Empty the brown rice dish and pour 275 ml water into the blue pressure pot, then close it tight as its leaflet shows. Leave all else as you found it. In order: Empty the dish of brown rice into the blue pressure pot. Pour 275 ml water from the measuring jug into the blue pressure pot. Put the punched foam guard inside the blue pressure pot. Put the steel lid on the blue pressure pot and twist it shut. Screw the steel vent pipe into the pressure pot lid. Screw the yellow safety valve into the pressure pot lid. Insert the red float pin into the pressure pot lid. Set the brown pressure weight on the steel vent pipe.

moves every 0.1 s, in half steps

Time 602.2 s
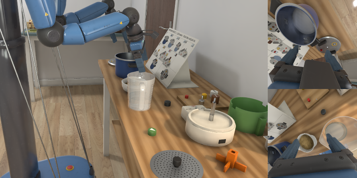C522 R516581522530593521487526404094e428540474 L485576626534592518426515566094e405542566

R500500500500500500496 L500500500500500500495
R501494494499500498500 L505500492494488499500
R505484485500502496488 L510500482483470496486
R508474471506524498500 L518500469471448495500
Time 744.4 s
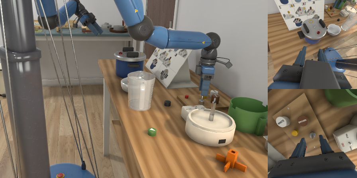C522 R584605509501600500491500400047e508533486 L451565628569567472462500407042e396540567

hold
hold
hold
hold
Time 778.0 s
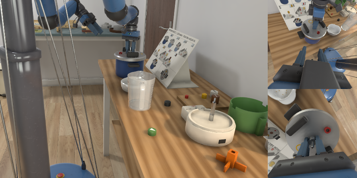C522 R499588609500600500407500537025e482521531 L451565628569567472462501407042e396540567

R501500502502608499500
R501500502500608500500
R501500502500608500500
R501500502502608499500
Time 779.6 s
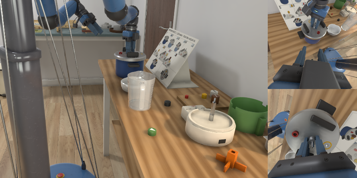C522 R499588609500600500567500574025e482521531 L451565628569567472462500407042e396540567

hold
R500496500502546499500
R500496500502592499500
R500498500500606500500
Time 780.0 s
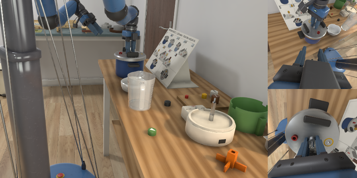C522 R499588609500600500588500547025e482522531 L452565628569567472462500407042e396540567

R500498500502600499510
R500496500502562499500
R499496498500522500500
hold
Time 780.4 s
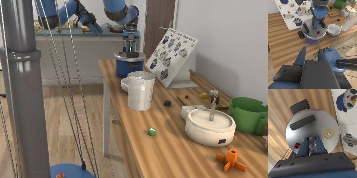C522 R499588609500600500600500501025e482522531 L452565628569567472462500407042e396540567

hold
R499500498
R500500500500492500500
R500500500500458500500
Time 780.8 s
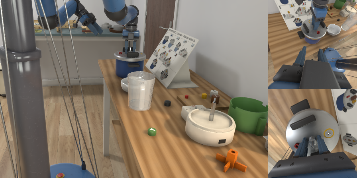C522 R499588609500600500600500503035e482522531 L451565628569567472462501407042e396540567

R500500500500422500500
R500500500500404500500
R500500500500402500500
R499500498499402498500
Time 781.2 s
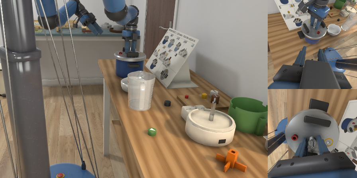C522 R499588609500600500577500564035e482522531 L451565628569567472462500407042e396540567

R499498498499402498500
R500500500500402500500
R500500500500402500500
R502500499500402500500
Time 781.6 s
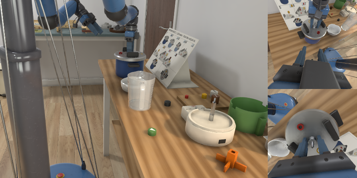C522 R499588609500600500512500599035e482522531 L451565628569567472462500407042e396540567

R500498500498402501500
R500498500498404501500
R500500500500402500500
R499500498500402500500
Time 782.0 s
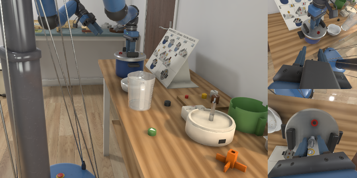C522 R499588609500600500442500581035e482521531 L451565628569567472462500407042e396540567

R499500498500410500500
R500500500500444500500
R500500500500480500500
R500498500
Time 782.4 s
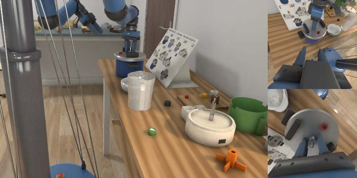C522 R499588609500600500413500549035e482522531 L451565628569567472462500407042e396540567

R500498500500500500465
hold
hold
R499500498
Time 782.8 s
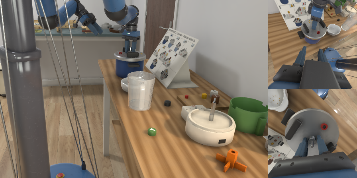C522 R499588609500600500413500549027e482521531 L451565628569567472462500407042e396540567

hold
hold
R499500498500508500500
R499500498500544500500
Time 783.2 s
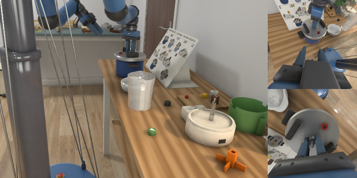C522 R499588609500600500414500551024e482522531 L452565628569567472462500407042e396540567

R499500498500582500500
R499500498500600500500
R497500499500602500500
R497500499500602500500
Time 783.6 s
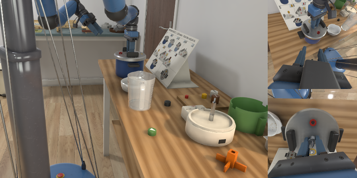C522 R499588609500600500466500594024e482522531 L452565628569567472462500407042e396540567

R497500499500604500500
R497500499500604500500
R498500501500602500500
R498500501500602500500
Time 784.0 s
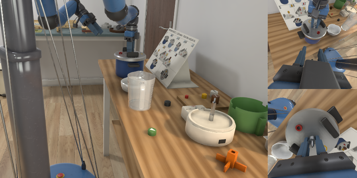C522 R499588609500600500542500591024e482521531 L452565628569567472462500407042e396540567

R498500501502604499500
R498500501502606499500
R500500500500600500500
R501500497500562500500
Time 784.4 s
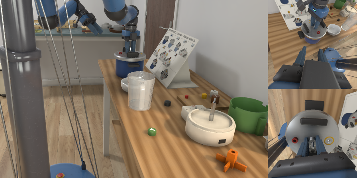C522 R499588609500600500593500537025e482521531 L451565628569567472463500407042e396540567

R500500496500522500500
hold
hold
hold
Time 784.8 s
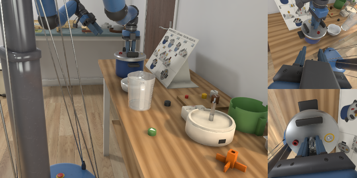C522 R499588609500600500596500527024e482521531 L451565628569567472462500407042e396540567

hold
hold
hold
hold
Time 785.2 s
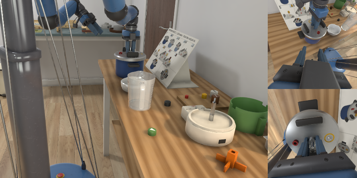C522 R499588609500600500596500527024e482521531 L451565628569567472462500407042e396540567

hold
hold
hold
hold
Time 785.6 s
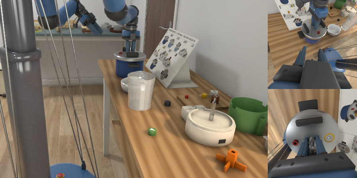C522 R499588609500600500596500527024e482521531 L451565628569567472462500407042e396540567

hold
hold
hold
hold
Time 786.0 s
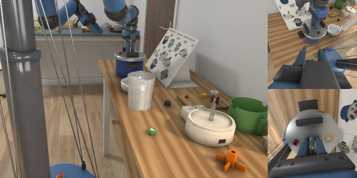C522 R499588609500600500596500527024e482521531 L451565628569567472462500407042e396540567

hold
hold
hold
hold
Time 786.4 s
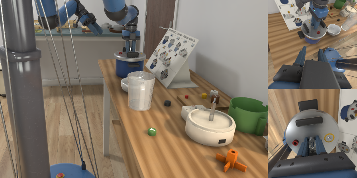C522 R499588609500600500596500527024e482521531 L451565628569567472462500407042e396540567

hold
hold
hold
hold
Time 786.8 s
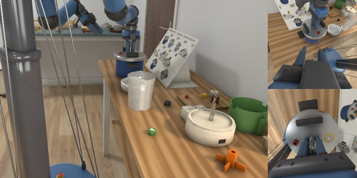C522 R499588609500600500596500527024e482521531 L451565628569567472462500407042e396540567

hold
hold
hold
hold
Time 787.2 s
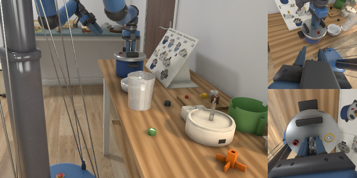C522 R499588609500600500596500527024e482521531 L451565628569567472462500407042e396540567

hold
hold
hold
hold
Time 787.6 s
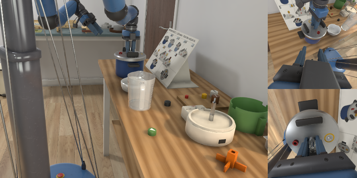C522 R499588609500600500596500527024e482521531 L451565628569567472462500407042e396540567

hold
hold
hold
hold
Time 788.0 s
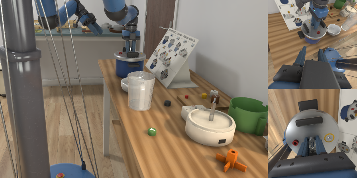C522 R499588609500600500596500527024e482521531 L451565628569567472462500407042e396540567

hold
hold
hold
hold
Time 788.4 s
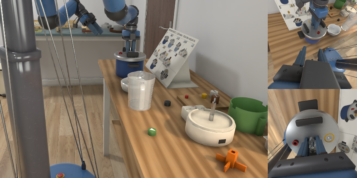C522 R499588609500600500596500527024e482521531 L451565628569567472462500407042e396540567

hold
hold
hold
hold
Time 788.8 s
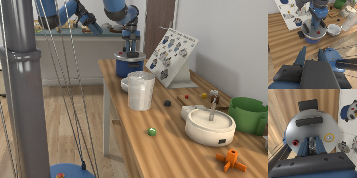C522 R499588609500600500596500527024e482521531 L451565628569567472462500407042e396540567

hold
hold
hold
hold
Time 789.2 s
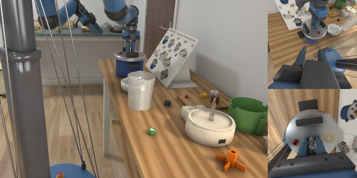C522 R499588609500600500596500527024e482521531 L451565628569567472462500407042e396540567

hold
hold
hold
hold
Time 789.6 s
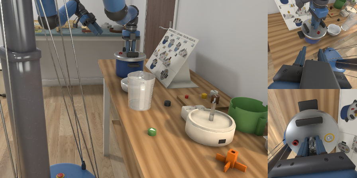C522 R499588609500600500596500527024e482521531 L451565628569567472462500407042e396540567

hold
hold
hold
hold
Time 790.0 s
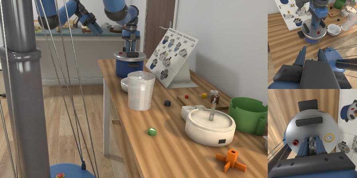C522 R499588609500600500596500527024e482521531 L451565628569567472462500407042e396540567

hold
R501500497500500500519
hold
hold
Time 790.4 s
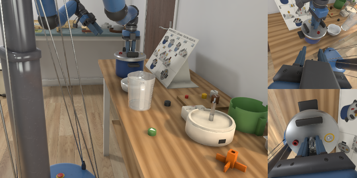C522 R499588609500600500596500527024e482522531 L451565628569567472462500407042e396540567

hold
hold
hold
R500496500500496500500
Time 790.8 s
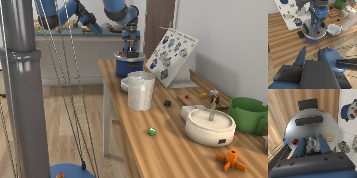C522 R499588609500600500596500527043e482522531 L451565628569567472462500407042e396540567

R500480500500480500500
R502460496500460500500
R512442485500438500500
R523434469500418500500
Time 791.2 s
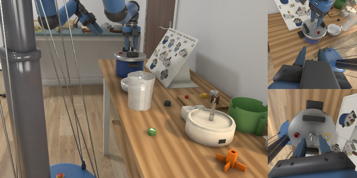C522 R500580608500600500584500554043e482523529 L451565628569567472462500407042e396540567

R537450450500410500500
R550476437497410499500
R556496431497410499500
R558506430500408500500
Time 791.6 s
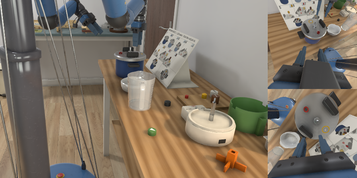C522 R510573595500600500531500595043e485529520 L451565628569567472462500407042e396540567

R558512430500408500500
R556512431497410499500
R555512430497408499500
R557510429499408498500
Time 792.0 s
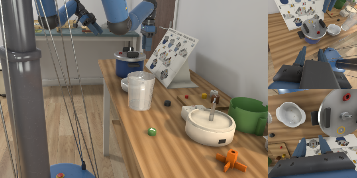C522 R522576579500600500462500593043e487534509 L451565628569567472462500407042e396540567

R558510430499408498500
R557510433500408500500
R558512435500410500500
R561512435499410498500
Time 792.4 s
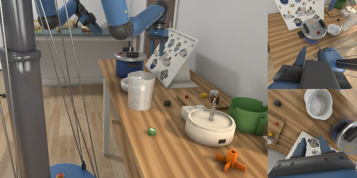C522 R535578564500600501412499547043e489536501 L451565628569567472462500407042e396540567

R565510438499408498500
R567512441499408498500
R566512444499408498500
R570512446499408498500
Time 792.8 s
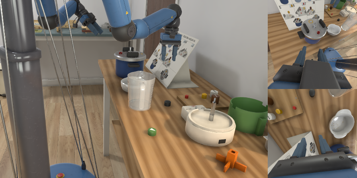C522 R549581551500600501402500479043e493537496 L451565628569567472462500407042e396540567

R572512450499408498500
R573510451499408498500
R577510454499408498500
R576512456499408498500
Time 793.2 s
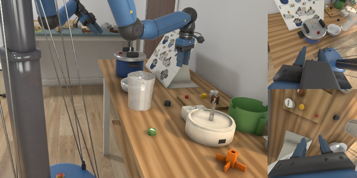C522 R566584540500600500438500421043e500535495 L451565628569567472462500407042e396540567

R578512458499408498500
R578514458499414498500
R576522459499438498500
R569536463500464500500
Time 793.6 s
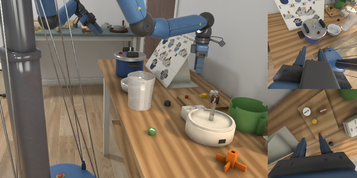C522 R583588530500600500494500400043e511530495 L451565628569567472462500407042e396540567

R553556471500484500500
R535568480
R518562491
R505546497
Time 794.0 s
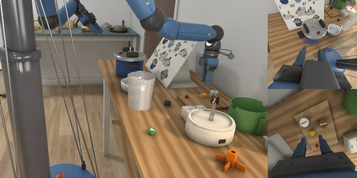C522 R591601525499600500501500400043e520525495 L452565628569567472462500407042e396540567

R500524500
R498508501
hold
hold
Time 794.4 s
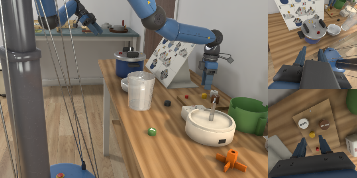C522 R591604525500600500501500400043e520524495 L451565628569567472462500407042e396540567

hold
hold
hold
R500500500
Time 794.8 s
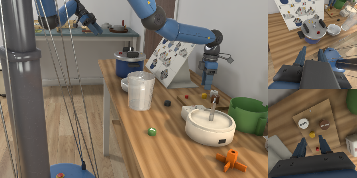C522 R591604525500600500501500400043e520524495 L451565628569567472462500407042e396540567

hold
R500500500
hold
hold
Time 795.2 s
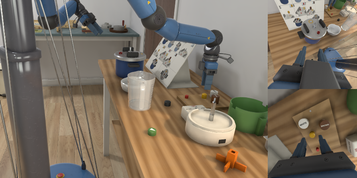C522 R591605525500600500501500400043e520524496 L451565628569567472462500407042e396540567

hold
hold
hold
hold
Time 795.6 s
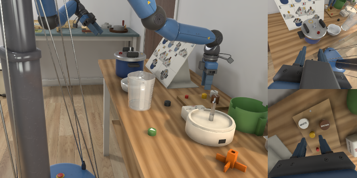C522 R591605525500600500501500400043e520524496 L451565628569567472462500407042e396540567

hold
hold
hold
hold
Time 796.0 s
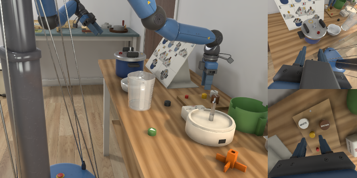C522 R591605525500600500501500400043e520524496 L451565628569567472462500407042e396540567

hold
hold
hold
hold
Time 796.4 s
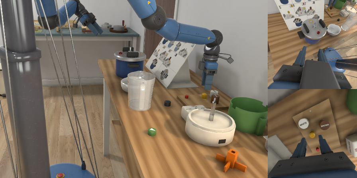C522 R591605525500600500501500400043e520524496 L451565628569567472462500407042e396540567

hold
hold
hold
hold
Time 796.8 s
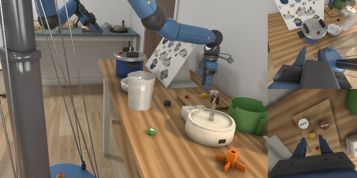C522 R591605525500600500501500400043e520524496 L451565628569567472462500407042e396540567

hold
hold
hold
hold
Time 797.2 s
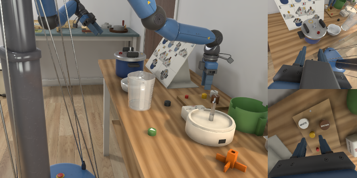C522 R591605525500600500501500400043e520524496 L451565628569567472462500407042e396540567

hold
hold
hold
hold
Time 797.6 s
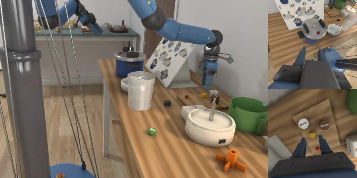C522 R591605525500600500501500400043e520524496 L451565628569567472462500407042e396540567

hold
hold
hold
hold
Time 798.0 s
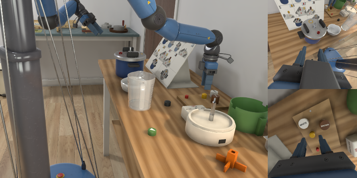C522 R591605525500600500501500400043e520524496 L451565628569567472462500407042e396540567

hold
hold
hold
hold
